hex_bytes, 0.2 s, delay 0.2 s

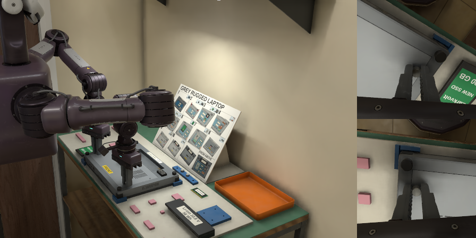R -169 723 1262, 0 100 0, -68 0 73, 13. L -317 723 1502, 0 100 0, -83 0 55, 11. Base. Camera 1564, 1 36 93, 100 -1 0

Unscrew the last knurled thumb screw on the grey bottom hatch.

8017FC807807805621FFF8017F7800804808614FFF800800800
